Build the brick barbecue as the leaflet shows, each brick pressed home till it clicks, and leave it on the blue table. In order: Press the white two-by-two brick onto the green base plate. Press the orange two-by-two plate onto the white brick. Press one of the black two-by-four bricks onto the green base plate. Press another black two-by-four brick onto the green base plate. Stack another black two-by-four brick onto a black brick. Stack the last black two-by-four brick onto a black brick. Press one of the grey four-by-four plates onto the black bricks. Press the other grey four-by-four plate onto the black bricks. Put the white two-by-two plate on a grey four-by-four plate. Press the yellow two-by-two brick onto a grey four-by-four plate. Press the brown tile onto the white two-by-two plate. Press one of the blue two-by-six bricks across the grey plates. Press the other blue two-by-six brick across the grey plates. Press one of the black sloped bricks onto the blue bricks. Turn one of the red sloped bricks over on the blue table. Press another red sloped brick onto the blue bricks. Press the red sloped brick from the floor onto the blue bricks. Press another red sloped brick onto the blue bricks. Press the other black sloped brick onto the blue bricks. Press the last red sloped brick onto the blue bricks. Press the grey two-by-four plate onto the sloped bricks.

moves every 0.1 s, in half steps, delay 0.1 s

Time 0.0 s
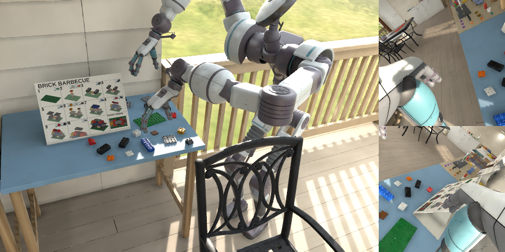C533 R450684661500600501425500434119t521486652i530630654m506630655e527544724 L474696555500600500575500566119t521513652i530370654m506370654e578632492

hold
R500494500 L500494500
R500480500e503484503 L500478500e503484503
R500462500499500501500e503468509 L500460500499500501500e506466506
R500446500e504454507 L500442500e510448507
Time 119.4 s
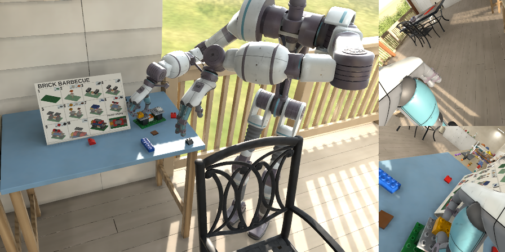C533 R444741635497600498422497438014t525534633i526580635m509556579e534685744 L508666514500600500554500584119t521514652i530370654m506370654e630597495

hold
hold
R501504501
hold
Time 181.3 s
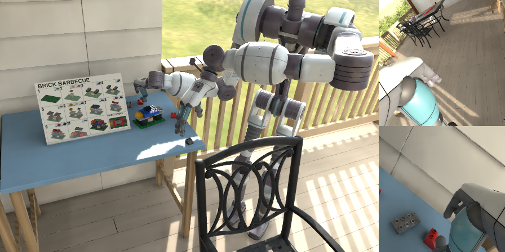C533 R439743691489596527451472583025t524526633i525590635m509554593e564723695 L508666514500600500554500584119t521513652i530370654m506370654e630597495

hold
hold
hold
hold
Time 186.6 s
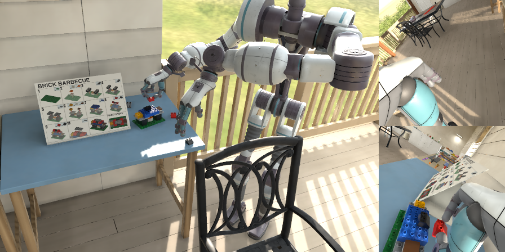C533 R458726657481597486413477457014t525533634i526579636m509556578e568678762 L508667514500600500554500584119t521513652i530370654m506370654e630597495

R513514471496462499500
R506526483496480499500
R501522496496492499500t500504499
R501508499t500503500i500500501
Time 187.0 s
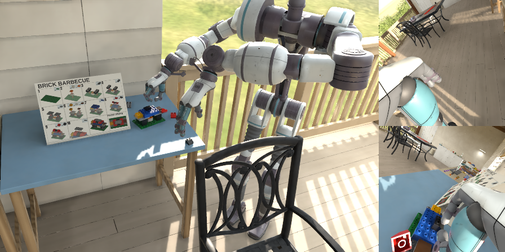C533 R460729652486597480424476439006t525538632i527572633m509556578e555661769 L508667514500600500554500584119t521513652i530370654m506370654e630597495

Rt499501501i499506502m500499511
Rt499500502
hold
Rm500500506
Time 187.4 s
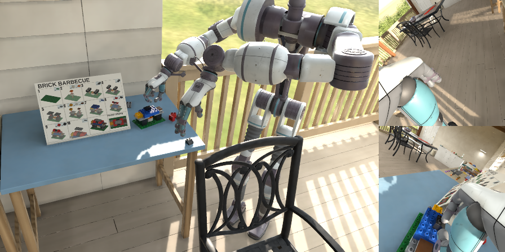C533 R460729652486597479424476439006t524539633i526577635m509555588e554661769 L508667514500600500554500584119t521513652i530370654m506370654e630597495

R500494500t500498500i500501500
R500466500t500495500i499505500m500500502
R500438500501498501500t500491500i499508500m500500501
R500420497504494501500t501490500i499510500e479454515
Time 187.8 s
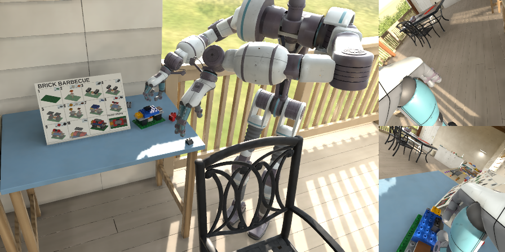C533 R460725652486597479424476439011t524536633i526581635m509555593e554659770 L508667514500600500554500584119t521513652i530370654m506370654e630597495

R497412497507488502500t501490501i499509500e479460512
R493400496511480503500t500493500e479474507
R492394497517472506500t500497500e476484501
R490396496522460512500e463488494
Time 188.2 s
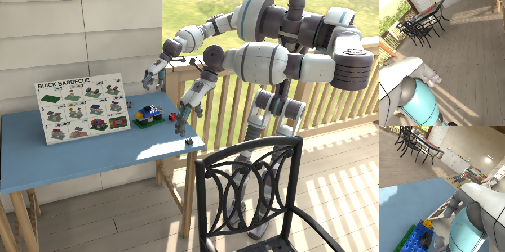C533 R459706652486598484432478430028t524525634i525591635m509555593e551652772 L508667514500600500554500584119t521514652i530370654m506370654e630597495

R489408494525450515500e455496488
R487424493525446517500e457520478
R490442496525444520500e462530475
R494458497522444523500e471514487
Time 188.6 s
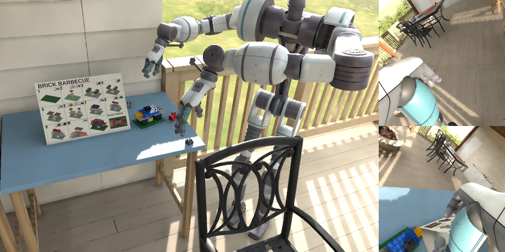C533 R457688651478597494462486409028t524525634i525592635m509555593e543652770 L508666514500600500554500584119t521514652i530370654m506370654e630597495

R501468499519444526500e475486497
R509476497515446527500e490488504
R517488500511446528500e507520493
R524500502508444528500e526536495
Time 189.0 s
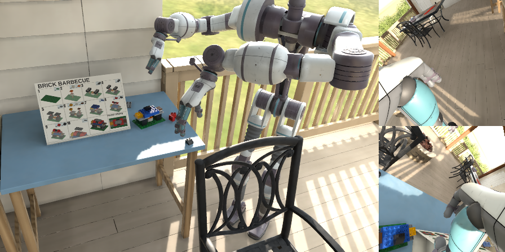C533 R457682651462592494502495400028t524525634i525592635m509555593e539652768 L508667514500600500554500584119t521513652i530370654m506370654e630597495

R532512505505444528500e537528501
R542528506501444527500e549520508
R551540507495444527500e558520505
R554552507492442524500e562528504
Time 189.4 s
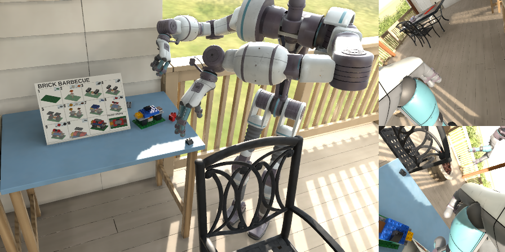C533 R464685651449583478541501409028t524525634i525592635m509555593e546658768 L508666514500600500554500584119t521513652i530370654m506370654e630597495

R554564507493442521500
R552574502494440517500
R551586498496442510500
R545598495497454503500
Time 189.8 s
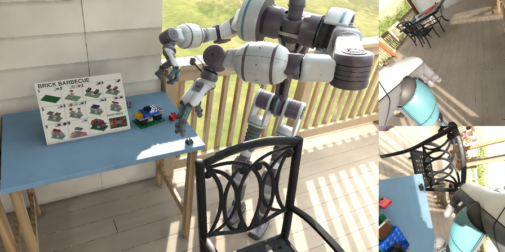C533 R475698651452574453574505433028t524525634i525592635m509555593e557664768 L508666514500600500554500584119t521513652i530370654m506370654e630597495

R540606492499472499500e507520490
R536610488497498497500e534532486
R531608486494518497500e563542481
R526602489494528497500
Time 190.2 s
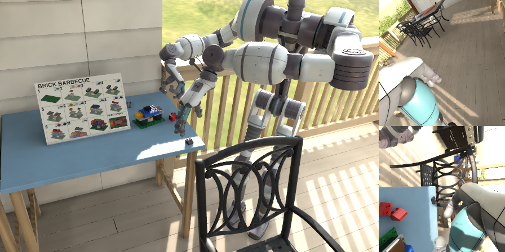C533 R484719648459572444583503444028t524525634i525592635m509555593e561670766 L507667514500600500554500584119t521513652i530370654m506370654e630597495

R519592490496524499500
R510578493499516499500
R504564499499508499500
R500534500
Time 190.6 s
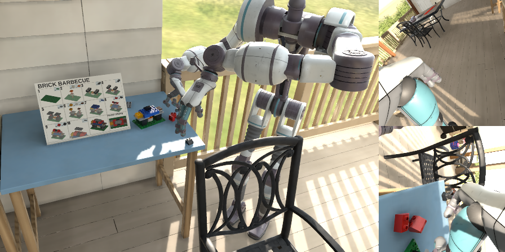C533 R487737647452571449574501433028t524525634i525592635m509555593e574679761 L508666514500600500554500584119t521514652i530370654m506370654e630598494

R500512500
hold
hold
hold
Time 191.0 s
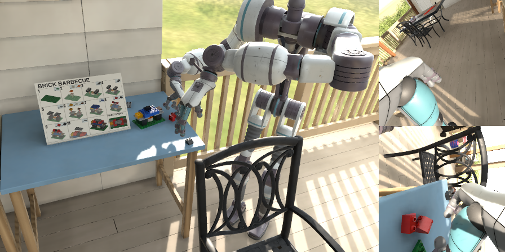C533 R487740647452571449574500432028t524525634i525592635m509555593e575681760 L508667514500600500554500584119t521513652i530370654m506370654e630598494

hold
hold
R499498501
hold
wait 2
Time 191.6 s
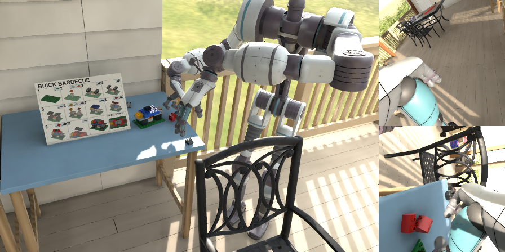C533 R487740647452571449574500432028t524525634i525592635m509555593e575680760 L508667514500600500554500584119t521513652i530370654m506370654e630598494

R500516500
R500530500
R501538499
R500538500
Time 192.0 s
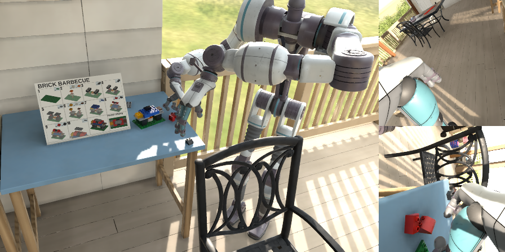C533 R487743647452571449574500432028t524525634i525592635m509555593e575682759 L508667514500600500554500584119t521513652i530370654m506370654e630598494

R500538500
R500534500501498499500
R500530500
R501524499
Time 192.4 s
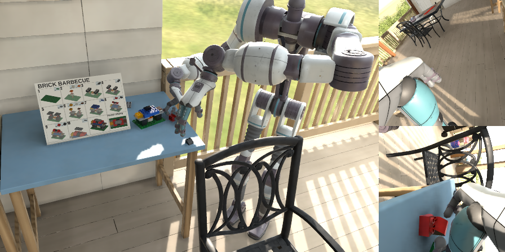C533 R487750647453571448574500433028t524525634i525592635m509555593e575684757 L508667514500600500554500584119t521513652i530370654m506370654e630598494

hold
R500504500
hold
hold
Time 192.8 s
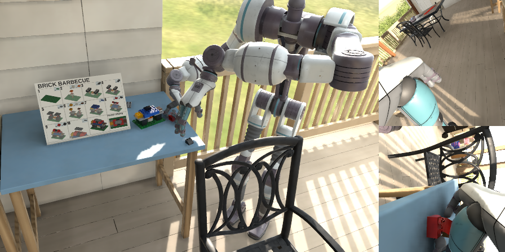C533 R487753647453572448574500433028t524525634i525592635m509555593e575685756 L508667514500600500554500584119t521513652i530370654m506370654e630598494

R500500500t500502500i500498500
Rt500506500i501495500
Rt500509500i501492500
Rt500511499i501490500
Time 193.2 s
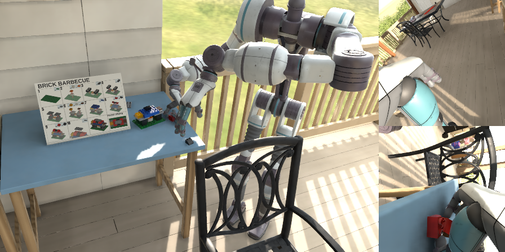C533 R487753647453572449574500433022t524528634i525588635m509555593e575685756 L508667514500600500554500584119t521513652i530370654m506370654e630598494

Ri500495500
Rt500502500i500499500
Rt500495499i500498499m500500499
Rt501498499i501495498m500499496
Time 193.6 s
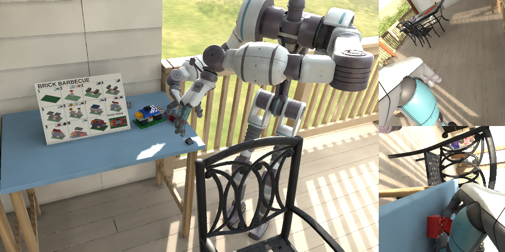C533 R487753647453572449574500433014t524534634i525583635m509555593e575685756 L508667514500600500554500584119t521514652i530370654m506370654e630598494

R500498500t501501498i501493497
R500496500t501504498i501496498m500500496
R500490500t500504499i501496500m500500496
R500480500t499502500i500498501m500500496
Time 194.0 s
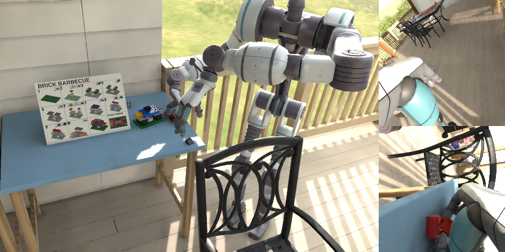C533 R487753647453572449574500433014t525533632i526581634m509554588e575685756 L508667514500600500554500584119t521513652i530370654m506370654e630598494

R500470500t499501500i500497500m500500496
R500468500m500500496
R500470500
R500480500
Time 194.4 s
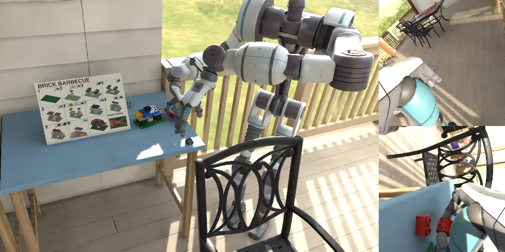C533 R487747647453572449574500433014t524533633i526581636m509554583e575683758 L508667514500600500554500584119t521513652i530370654m506370654e630598494

hold
hold
hold
R499468499
R497436497500502500500
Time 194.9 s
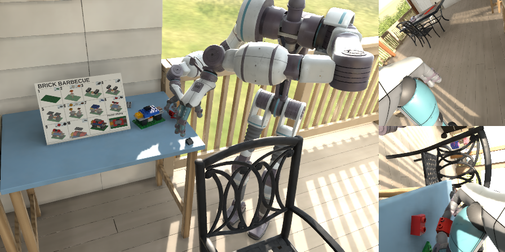C533 R487745647453572449574500433014t524533633i526581636m509554582e575682759 L508667514500600500554500584119t521514652i530370654m506370654e630598494

R493410496501504496500i501496498m500501499
R487404493504510490500t500502499i501495498m500501498
R472400483510518479500t500503499m500501498
R458406471515528469500i501494498m500501498
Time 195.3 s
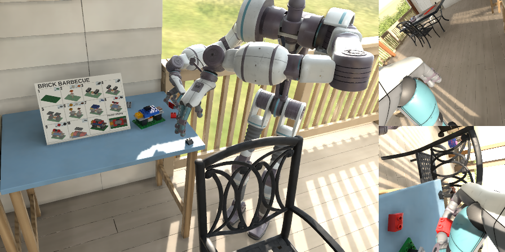C533 R485729646454574451572499430014t524533633i526581635m509555581e571677762 L508667514500600500554500584119t521514652i530370654m506370654e630598494

R444424457516534462500t500504498
R435446444518540458500
R429462435519542457500m500500499
R428468431518544455500
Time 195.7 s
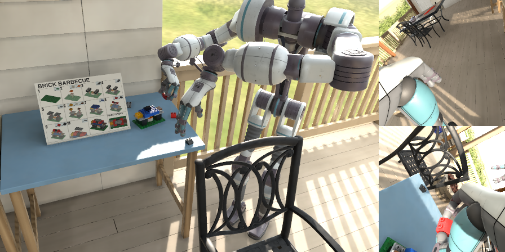C533 R476714639465589471553493415014t524534633i526581635m509556579e546670762 L508667514500600500554500584119t521513652i530370654m506370654e630598494

R431476428515544455500i501494498
R435480429512546458500t501504498i501493497
R447490437509548461500
R461496443508552465500
